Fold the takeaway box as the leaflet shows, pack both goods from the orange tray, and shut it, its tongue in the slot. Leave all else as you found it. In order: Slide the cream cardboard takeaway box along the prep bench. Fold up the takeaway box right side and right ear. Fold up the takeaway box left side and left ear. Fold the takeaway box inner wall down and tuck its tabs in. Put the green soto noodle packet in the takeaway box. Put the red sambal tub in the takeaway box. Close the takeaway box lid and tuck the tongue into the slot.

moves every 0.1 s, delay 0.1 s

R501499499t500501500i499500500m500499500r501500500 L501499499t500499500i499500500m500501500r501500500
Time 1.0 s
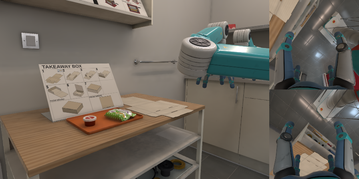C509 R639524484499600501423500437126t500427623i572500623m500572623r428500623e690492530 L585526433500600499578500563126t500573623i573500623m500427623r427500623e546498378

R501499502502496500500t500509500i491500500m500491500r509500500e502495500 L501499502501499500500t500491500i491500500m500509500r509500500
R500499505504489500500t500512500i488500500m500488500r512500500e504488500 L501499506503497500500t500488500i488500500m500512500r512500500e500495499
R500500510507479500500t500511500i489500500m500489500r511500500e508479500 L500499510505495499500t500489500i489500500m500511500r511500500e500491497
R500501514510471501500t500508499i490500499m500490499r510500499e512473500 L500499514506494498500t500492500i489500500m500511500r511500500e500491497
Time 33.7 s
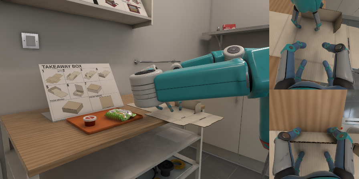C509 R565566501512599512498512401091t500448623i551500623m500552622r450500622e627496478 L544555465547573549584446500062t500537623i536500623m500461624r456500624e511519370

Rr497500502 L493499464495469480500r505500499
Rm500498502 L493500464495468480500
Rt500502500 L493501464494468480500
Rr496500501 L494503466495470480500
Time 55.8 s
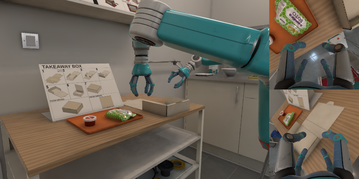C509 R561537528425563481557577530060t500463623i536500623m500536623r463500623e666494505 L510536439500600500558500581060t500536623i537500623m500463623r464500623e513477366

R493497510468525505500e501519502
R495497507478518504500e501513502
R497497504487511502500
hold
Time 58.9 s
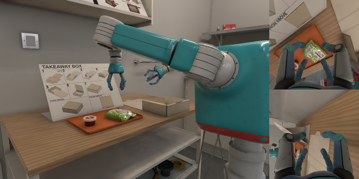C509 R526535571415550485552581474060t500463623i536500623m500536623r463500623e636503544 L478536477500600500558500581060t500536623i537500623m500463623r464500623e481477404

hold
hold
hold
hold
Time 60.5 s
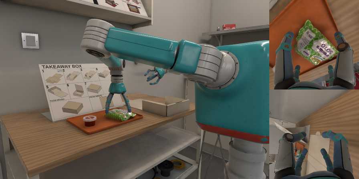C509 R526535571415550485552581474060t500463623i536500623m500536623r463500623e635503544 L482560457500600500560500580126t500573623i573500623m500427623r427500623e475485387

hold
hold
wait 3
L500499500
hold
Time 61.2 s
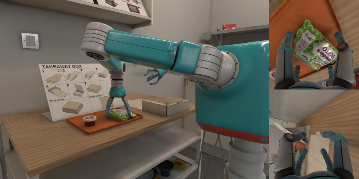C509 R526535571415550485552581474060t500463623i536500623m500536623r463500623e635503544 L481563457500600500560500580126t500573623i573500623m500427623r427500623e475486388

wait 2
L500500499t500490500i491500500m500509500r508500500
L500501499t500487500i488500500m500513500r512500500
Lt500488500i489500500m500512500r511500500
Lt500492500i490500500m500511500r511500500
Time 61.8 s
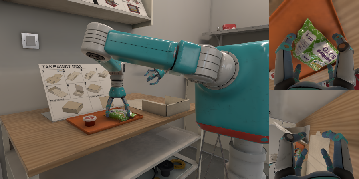C509 R526535571415550485552581474060t500463623i536500623m500536623r463500623e635503544 L481563457500600500560500580116t500564623i566500624m500435623r434500624e475486388

Lt500494500i489500500m500512500r512500500
Lt500495500i489500500m500512500r512500500
Lt500495500i489500500m500511500r512500500
Lt500494500i489500500m500505500r512500500
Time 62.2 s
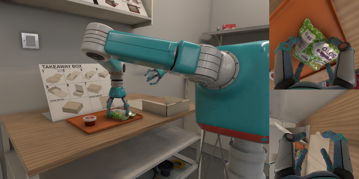C509 R526535571415550485552581474060t500463623i536500623m500536623r463500623e635503544 L481563457500600500560500580095t500556623i557500623m500447623r442500623e475486388

Lt500493500i495500500m500504500r506500500
L500498500t500491500i495500500r506500500
L500492500i495500500e501495500
L501484499t500498500e502491499
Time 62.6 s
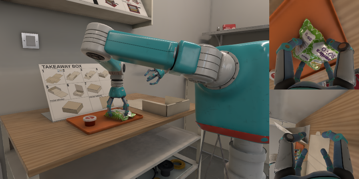C509 R526535571415550485552581474060t500463623i536500623m500536623r463500623e635503544 L481563457500600500560500580083t500549623i549500623m500453623r449500623e475486388

L501476499t500498500r506500500e503488498
L502470499m500503500r503500500
L501465499t500493500i491500499m500510499r509500500
L501462499t500488498i484500497m500517497r516500498
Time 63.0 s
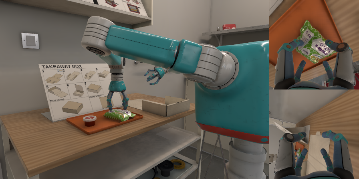C509 R526535571415550485552581474060t500463623i536500623m500536623r463500623e635503544 L481554457500600500560500580078t500546623i545500623m500455623r454500623e476481387

L501466499t500499500i501500500m500499500r500500501
L501475499m500493501r495500501
L501486499t500506501r492500501
hold
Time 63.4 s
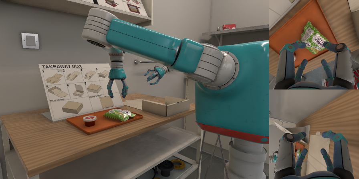C509 R526535571415550485552581474060t500463623i536500623m500536623r463500623e635503544 L481541457499600500560500580067t500541623i540500623m500461623r459500623e478477385

hold
hold
hold
hold
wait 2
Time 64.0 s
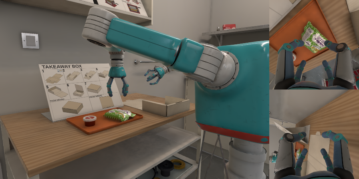C509 R526535571415550485552581474060t500463623i536500623m500536623r463500623e635503544 L481540457499600500560500580074t500544623i544500623m500456623r456500623e478476385

hold
L500507500t500508500i508500500m500492500r492500500
L499515500500498499500t500517500i517500500m500483500r484500500
L498518500t500523500i524500500m500476500r476500500
L498517501500498500500t500519500i522500499m500478499r478500499
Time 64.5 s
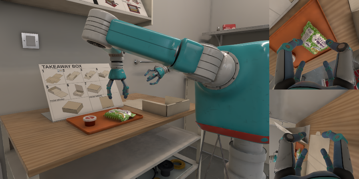C509 R526535571415550485552581474060t500463623i536500623m500536623r463500623e635503544 L481543457500600500559500581089t500552624i551500624m500449624r449500624e477478385

L499518501500497501500i514500499m500486499r486500499
L499517501t500506499
L499517500500498500500t500504499
L500516500500498500500t500502500
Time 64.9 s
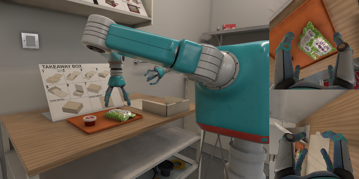C509 R526535571415550485552581474060t500463623i536500623m500536623r463500623e635503544 L480552458500600500556500583126t500571623i572500623m500427623r427500623e476481387

L500516500e499504503
L500514500
L500513499
L500513499
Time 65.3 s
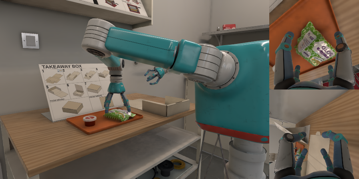C509 R526535571415550485552581474060t500463623i536500623m500536623r463500623e635503544 L480559458500600499555500583126t500573623i573500623m500427623r427500623e476484388

L500513499
L500512500
L500507500
hold
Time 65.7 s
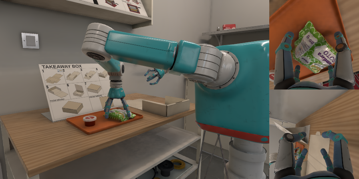C509 R526535571415550485552581474060t500463623i536500623m500536623r463500623e635503544 L480565458500600500555500584126t500573623i573500623m500427623r427500623e475487389

L501499499
hold
Lr502500501
Lt500496500i495500500m500504500r506500501
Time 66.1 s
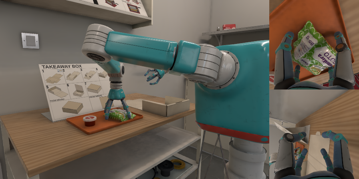C509 R526535571415550485552581474060t500463623i536500623m500536623r463500623e635503544 L480566458500600499555500583126t500573623i573500623m500427623r426500623e475487390

Lt500488500i487500500m500512500r513500500
Li488500500m500512500
Lt500491499i489500500m500511499r512500500
Lt500494499i488500500m500511499r513500500
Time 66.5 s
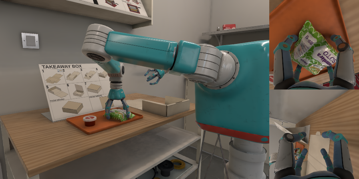C509 R526535571415550485552581474060t500463623i536500623m500536623r463500623e635503544 L480566458500600499555500583109t500562624i562500623m500439624r435500622e475487390

Lt500494500i487500500m500511500r514500501
Lt500494500i487500500m500512500r514500501
Lt500494500i487500500m500513500r515500501
Lt500493500i487500500m500512500r501500501
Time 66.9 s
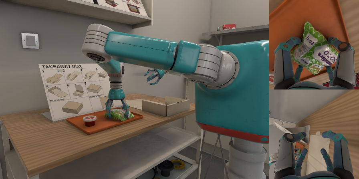C509 R526535571415550485552581474060t500463623i536500623m500536623r463500623e635503544 L480566458500600499555500583090t500554623i553500623m500451623r443500623e475487389

Lt500493500i500500501m500512500
Lt500492500i502500500m500510500
Lt500492500m500505500r501500500
Lt500492500m500505500r501500500
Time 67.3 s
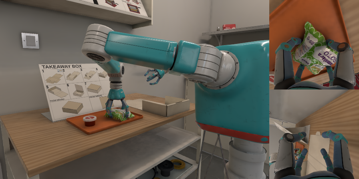C509 R526535571415550485552581474060t500463623i536500623m500536623r463500623e635503544 L480566458500600499555500583074t500547623i553500623m500461623r440500623e475487389

Lt500491500i499500500m500505500
Lt500499500i496500500m500504499r505500501
Lt500495499i488500500m500511497r514500501
Lt500490498i480500499m500518495r522500501
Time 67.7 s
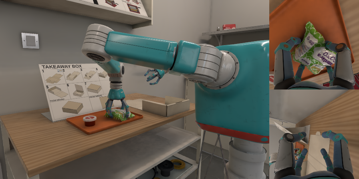C509 R526535571415550485552581474060t500463623i536500623m500536623r463500623e635503544 L480566458500600500555500583068t500543623i553500623m500462623r440500623e475487389

Lt500487497i479500498m500519495r523500500
Lt500487498i481500498m500517496r521500499
Lt500488498i483500497m500515496r520500498
Lt500489498i484500497m500514496r519500498
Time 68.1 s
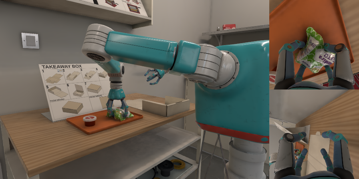C509 R526535571415550485552581474060t500463623i536500623m500536623r463500623e635503544 L480566458500600499555500583048t500535622i540500622m500474621r452500623e475487390

Lt500489498i485500497m500514496r518500497
Lt500490498
Lt500493499i491500499m500508499r511500499
Lt500496500i495500500m500505500r506500500
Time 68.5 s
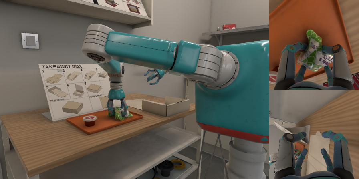C509 R526535571415550485552581474060t500463623i536500623m500536623r463500623e635503544 L480566458500600499555500583032t500527621i532500622m500481620r461500622e475487390

Lt500498500i497500500m500503500r503500500
Lt500498500i498500500m500503500r503500500
Lt500499500i498500500m500502500r502500500
Li499500500m500501500r502500500
Lt500499500i499500500m500501500r501500500
Li499500500m500501500
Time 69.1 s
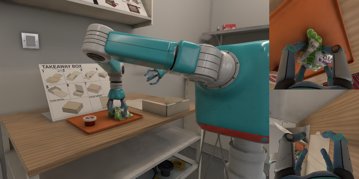C509 R526535571415550485552581474060t500463623i536500623m500536623r463500623e635503544 L480566458500600499555500583034t500528622i534500623m500480622r460500623e475487390

Lt500499500m500501500r501500500
Lm500501500
Lt500499500i499500499
Lm500501500
Li499500500r502500500
Lt500499500
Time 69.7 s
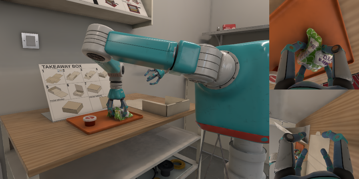C509 R526535571415550485552581474060t500463623i536500623m500536623r463500623e635503544 L480566458500600500555500583036t500529623i535500623m500479623r458500623e475487390

Lm500501500
hold
Lt500499500
L500497499
L501489499
L501480499m500501500
L501471499
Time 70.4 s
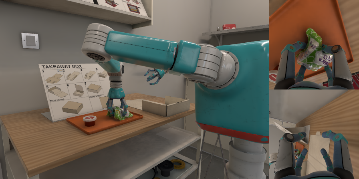C509 R526535571415550485552581474060t500463623i536500623m500536623r463500623e635503544 L480564458500600499555500583037t500529623i536500623m500478623r458500623e475486389

L501465499
L501459499
L502460499e505483495
L501466499e505484497
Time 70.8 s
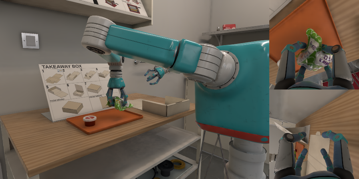C509 R526535571415550485552581474060t500463623i536500623m500536623r463500623e635503544 L480550458500600500555500583038t500529623i536500623m500478623r458500623e476481387

L501476499
L501488500
hold
hold
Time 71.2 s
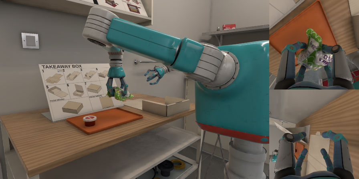C509 R526535571415550485552581474060t500463623i536500623m500536623r463500623e635503544 L480540458500600500555501584038t500529623i535500623m500478623r458500623e478476386

hold
hold
hold
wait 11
L509498504
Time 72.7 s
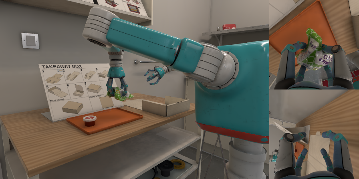C509 R526535571415550485552581474060t500463623i536500623m500536623r463500623e635503544 L480540458500600499555501584038t500529623i535500623m500478623r458500623e478476386

L519498510501501500500
L533498517501503500500
L543498523500505500500
L549498526500505500500
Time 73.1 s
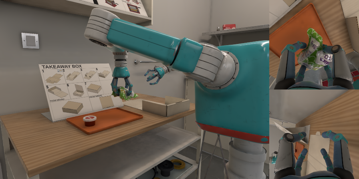C509 R526535571415550485552581474060t500463623i536500623m500536623r463500623e635503544 L488540462500600500556500583038t500529623i535500623m500478623r458500623e478476390

L551498527500505500500
L552498527500505500500e516494541
L552498528500505500500e519494541
L551498527500505500500e522497542
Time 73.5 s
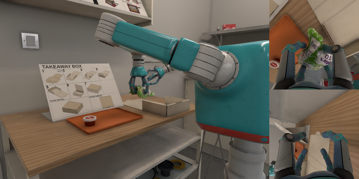C509 R526535571415550485552581474060t500463623i536500623m500536623r463500623e635503544 L510540474500600500563500578038t500529623i535500623m500478623r458500623e483474407

L551498527500505499500e524499540
L552498527501505499500
L551499527501505500500
L550502526500505500500
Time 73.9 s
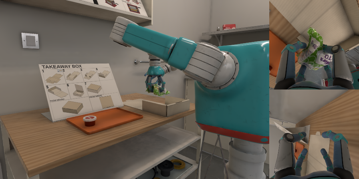C509 R526535571415550485552581474060t500463623i536500623m500536623r463500623e635503544 L532540486500600500569500573038t500529623i535500623m500478623r458500623e494473425

L546507524500505500500
L533516517501504500500
L519526510
L507532504
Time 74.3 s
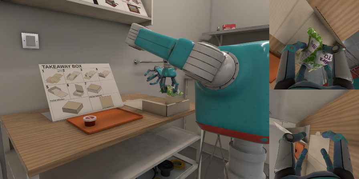C509 R526535571415550485552581474060t500463623i536500623m500536623r463500623e635503544 L551544496500600500574500568038t500529623i535500623m500478623r458500623e507476440

L502533501500500500500
L501529499
L500525499
L500519499
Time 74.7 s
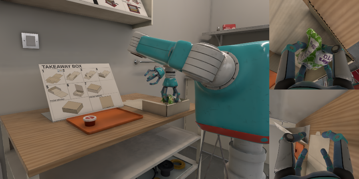C509 R526535571415550485552581474060t500463623i536500623m500536623r463500623e635503544 L552558497500600500574500567038t500529623i535500623m500478623r458500623e508484443

L500513499e501505502
L501506499
hold
hold
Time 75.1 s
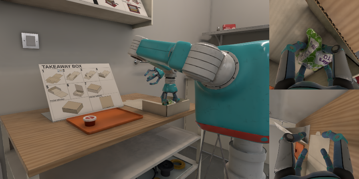C509 R526535571415550485552581474060t500463623i536500623m500536623r463500623e635503544 L552565497500600500574500567038t500529623i535500623m500478623r458500623e509487444

hold
hold
hold
hold
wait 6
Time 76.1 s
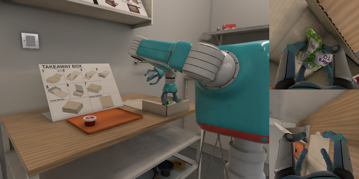C509 R526535571415550485552581474060t500463623i536500623m500536623r463500623e635503544 L552565497500600500574500567038t500529623i535500623m500478624r459500623e509487444

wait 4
L500499500t500502500i502500500m500497500r499500500
Lt500514501i511500501m500483502r492500501
Lt500525500i520500500m500469500r486500500
L501498499t500525499i520500499m500468499r485500500
hold
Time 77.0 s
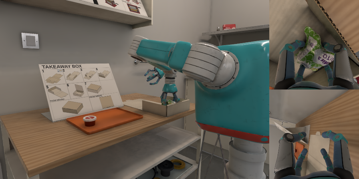C509 R526535571415550485552581474060t500463623i536500623m500536623r463500623e635503544 L552565497500600500574500567064t500542624i545500624m500464625r452500623e509487444

hold
hold
Lt500502500i501500500
hold
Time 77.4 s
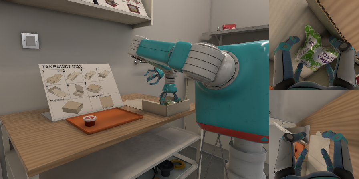C509 R526535571415550485552581474060t500463623i536500623m500536623r463500623e635503544 L552565497500600500574500567101t500557623i558500623m500443623r442500623e509487444

hold
hold
hold
L500498500
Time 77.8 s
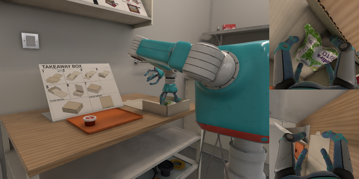C509 R526535571415550485552581474060t500463623i536500623m500536623r463500623e635503544 L552565497500600500574500567103t500559623i558500623m500442623r442500623e509487444

hold
L501497499
hold
L501497499t500499500
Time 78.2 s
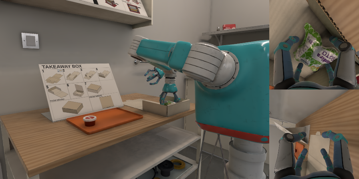C509 R526535571415550485552581474060t500463623i536500623m500536623r463500623e635503544 L552565497500600500574500567103t500559623i558500623m500442623r442500623e509487444

L500496499
L500488499
L501476499
L501468499
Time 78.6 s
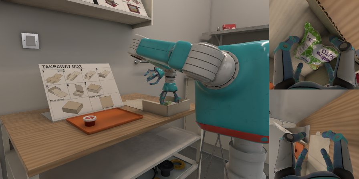C509 R526535571415550485552581474060t500463623i536500623m500536623r463500623e635503544 L552562497500600500574500567102t500558623i558500623m500442623r442500623e508486444

L501464499
L495465496500501500500
L487467491500503500500
L473475483500507500500
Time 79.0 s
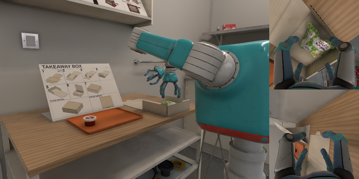C509 R526535571415550485552581474060t500463623i536500623m500536623r463500623e635503544 L551548497500600500574500567102t500558623i558500623m500442623r442500623e508478441

L460486476500510500500
L452493472500512500500
L450495470500513500500e468499461
L450495470499513500500e471499458
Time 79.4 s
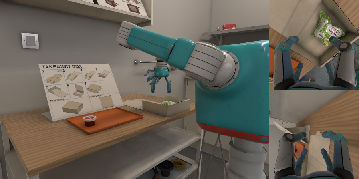C509 R526535571415550485552581474060t500463623i536500623m500536623r463500623e635503544 L536541488500600500583500556102t500558623i558500623m500442623r442500623e495475428

L450495470499512500500e474502458
L450496470500512501500e477503457
L450496470500512501500e481502457
L450495470500513500500
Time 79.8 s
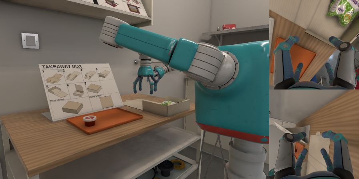C509 R526535571415550485552581474060t500463623i536500623m500536623r463500623e635503544 L513540475500600500592500540102t500558623i558500623m500442623r442500623e484476409

L450495470500513500500
L450496470500512501500
L450495470500512501500
L451495470500513500500
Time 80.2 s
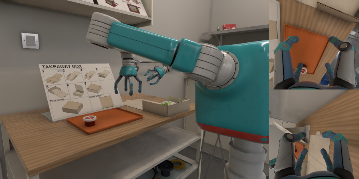C509 R526535571415550485552581474060t500463623i536500623m500536623r463500623e635503544 L491539462500600500598500522102t500558623i558500623m500442623r442500623e478478391

L451495470500513500500
L455495473499511501500e500501476
L462496477500510501500e501499482
L472497483500508501500
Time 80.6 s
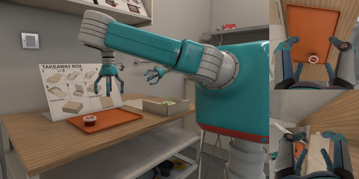C509 R526535571415550485552581474060t500463623i536500623m500536623r463500623e635503544 L470537450500600500600500504102t500558623i558500623m500442623r442500623e477480377

L482497488500505500500
L491498494
L497498498
hold
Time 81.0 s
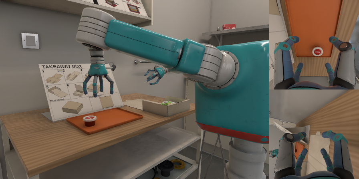C509 R526535571415550485552581474060t500463623i536500623m500536623r463500623e635503544 L461537444501600500600499496102t500558623i558500623m500442623r442500623e477480373

hold
hold
hold
L496509491499500502500t500498500i499500500m500501500r501500500
L491520481497500504500t500496501i493500501m500507501r507500501
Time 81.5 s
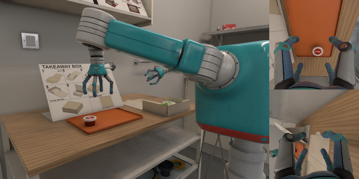C509 R526535571415550485552581474060t500463623i536500623m500536623r463500623e635503544 L461537444500600500600500496102t500558623i558500623m500442623r442500623e477480373

L487530473496500505500t500497500i497500500m500503500r503500500
L486536471495500505500t500497500i494500500m500506500r506500500
L490536478496500503500t500500499i500500499m500499500r499500500
L494532487498500502500t500498500i495500500m500505500r505500500
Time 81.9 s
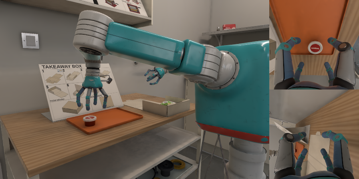C509 R526535571415550485552581474060t500463623i536500623m500536623r463500623e635503544 L455551433493600493600506495093t500554623i553500623m500447623r447500623e477483367

L497529494t500501500i502500500m500498500r498500500
L500524498
L501514500
L501504500
